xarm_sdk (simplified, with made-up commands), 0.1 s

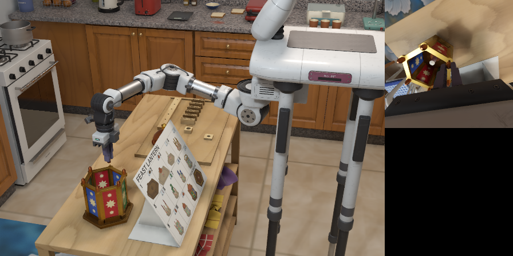R 736 289 206, 0 0 -100, -15 -99 -1, 11. Base. Camera 53 1685 1181, 22 -84 -49, -97 -24 -2
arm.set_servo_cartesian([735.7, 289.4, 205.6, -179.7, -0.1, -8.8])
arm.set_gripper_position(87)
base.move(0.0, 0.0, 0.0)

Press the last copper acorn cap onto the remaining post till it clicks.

arm.set_servo_cartesian([734.6, 288.5, 200.1, -179.6, -0.2, -8.8])
arm.set_gripper_position(0)
base.move(0.0, -0.1, 0.0)
